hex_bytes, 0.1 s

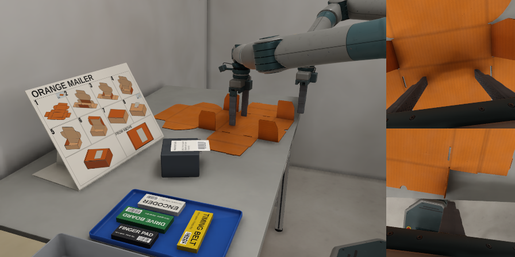R 437 469 1370, -2 100 -1, 46 2 89, 0. L 181 494 1356, -2 100 -4, 46 4 89, 126. Base. Camera 1292, 0 37 93, 100 1 0

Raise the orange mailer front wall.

8077F0806800800800FF58047FB804800800800009800800800
